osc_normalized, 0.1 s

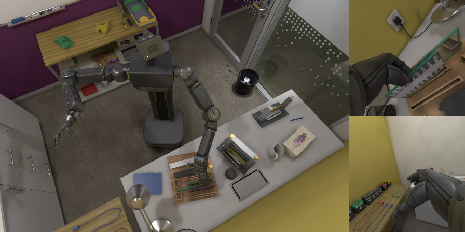R 562 -402 1296, 80 28 -53, 47 -84 26, 81, tips 13 -10 103, 18 89 104, 3 90 105, -11 90 102, -24 88 86. L 664 334 881, -1 4 -100, -97 -22 0, 1, tips 12 -33 105, 19 -46 105, 4 -46 105, -8 -36 47, -17 -32 45. Base. Camera 867 191 2291, -43 -3 -90, -4 100 -2

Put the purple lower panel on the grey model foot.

[0.000, 0.000, 0.000, 0.000, 0.000, 0.000, -1.00, 0.000, 0.000, 0.000, 0.000, 0.000, 0.000, 0.000, 0.000, 0.000, 0.000, 0.000, 0.000, 0.000, 0.000, 0.000, -0.044, -0.012, 0.002, -0.001, -0.020, -0.018, 1.00, 0.000, 0.000, 0.000, 0.000, 0.000, 0.000, 0.000, 0.000, 0.000, 0.000, 0.000, 0.000, 0.000, 0.000, 0.000, 0.000, 0.000, 0.000]
